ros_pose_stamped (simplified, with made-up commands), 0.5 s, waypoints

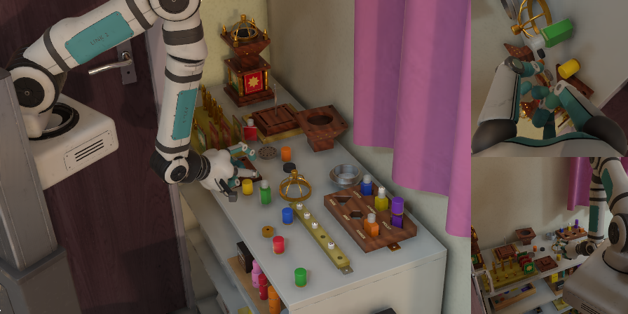R 447 -197 65, 84 -7 -53, -8 96 -26, 34, tips 0 -29 147, -21 7 87, -10 -14 112, -17 23 146, -39 -13 146. Base. Camera -594 -1286 1115, 57 61 -55, 69 -72 -8
pose: {position: {x: 0.4469, y: -0.1974, z: 0.0651}, orientation: {x: -0.101, y: 0.869, z: -0.096, w: 0.474}}
gripper: {position: 0.0335}
thumb: {thumb_x: 0.0000, thumb_y: -0.0285, thumb_z: 0.1466}
index: {index_x: -0.0215, index_y: 0.0073, index_z: 0.0873}
middle: {middle_x: -0.0095, middle_y: -0.0140, middle_z: 0.1115}
ring: {ring_x: -0.0170, ring_y: 0.0233, ring_z: 0.1462}
little: {little_x: -0.0387, little_y: -0.0130, little_z: 0.1465}
base: {forward: 0.0000, left: 0.0000, turn_left: 0.000}

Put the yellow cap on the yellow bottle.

pose: {position: {x: 0.4440, y: -0.1933, z: 0.0615}, orientation: {x: -0.105, y: 0.869, z: -0.094, w: 0.474}}
gripper: {position: 0.0353}
thumb: {thumb_x: 0.0000, thumb_y: -0.0283, thumb_z: 0.1458}
index: {index_x: -0.0201, index_y: 0.0066, index_z: 0.0934}
middle: {middle_x: -0.0115, middle_y: -0.0164, middle_z: 0.1048}
ring: {ring_x: -0.0167, ring_y: 0.0228, ring_z: 0.1463}
little: {little_x: -0.0386, little_y: -0.0130, little_z: 0.1464}
